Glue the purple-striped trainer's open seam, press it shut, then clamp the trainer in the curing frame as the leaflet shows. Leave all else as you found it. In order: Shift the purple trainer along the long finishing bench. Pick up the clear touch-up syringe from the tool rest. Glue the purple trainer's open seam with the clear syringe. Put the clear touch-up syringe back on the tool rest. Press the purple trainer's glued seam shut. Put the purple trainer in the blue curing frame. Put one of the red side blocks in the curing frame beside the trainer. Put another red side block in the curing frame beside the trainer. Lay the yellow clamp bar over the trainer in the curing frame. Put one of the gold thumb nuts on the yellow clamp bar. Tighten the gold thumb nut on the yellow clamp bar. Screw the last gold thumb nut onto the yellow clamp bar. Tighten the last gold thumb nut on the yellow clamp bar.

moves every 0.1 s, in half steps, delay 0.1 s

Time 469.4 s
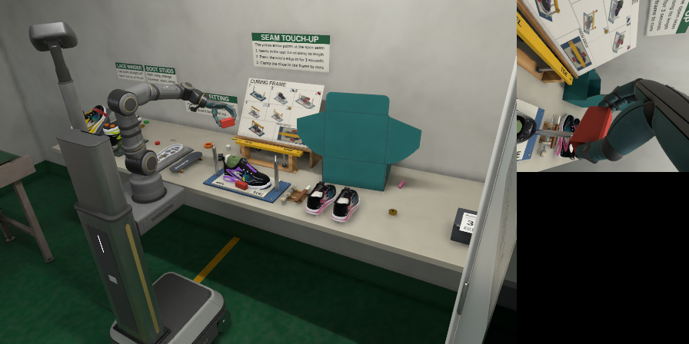C529 R459656649540578451588482544054t513505605i518572605m503572605e371610596

R574602501504542505500
R580612502504546505500
R579612500505548503500
R578612499505548503500
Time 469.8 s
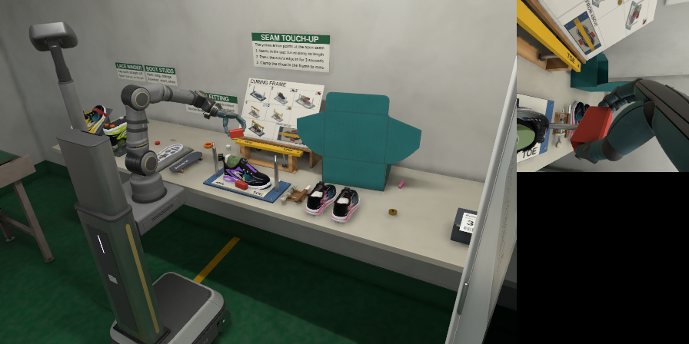C529 R469671649527579445596484523054t513505605i518572605m503572605e379611610

R577614500505548503500
R572614500504546505500
R556614499505544503500
R539610499505540503500
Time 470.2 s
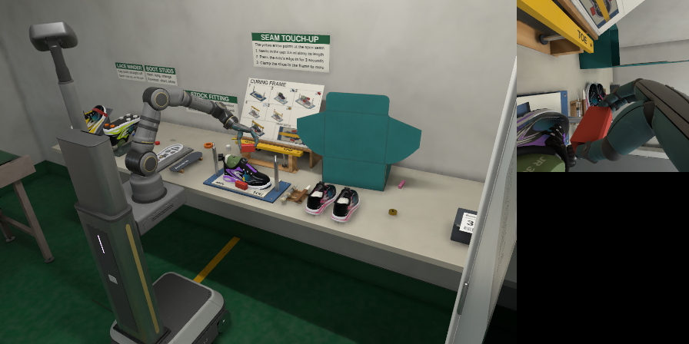C529 R480687649511581442599485499054t513505605i518572605m503572605e393619629

R520600499504536501500
R510584499503530502500
R506564499502522501500
R503546499502516501500
